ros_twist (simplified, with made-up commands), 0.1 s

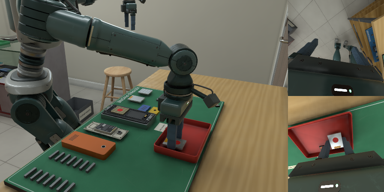R 317 -625 33, -1 0 -100, -70 -71 0, 39. L 453 242 196, 0 0 -100, 0 -100 0, 110. Base. Camera 65 -1098 383, 31 86 -40, 94 -33 1

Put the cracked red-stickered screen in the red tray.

right_twist: {linear: {x: 0.000, y: 0.003, z: -0.011}, angular: {x: 0.00, y: 0.00, z: 0.00}}
right_gripper: {position: 0.035}
left_twist: {linear: {x: 0.000, y: 0.000, z: 0.000}, angular: {x: 0.00, y: 0.00, z: 0.00}}
left_gripper: {position: 0.110}
cmd_vel: {linear: {x: 0.000, y: 0.000}, angular: {z: 0.00}}
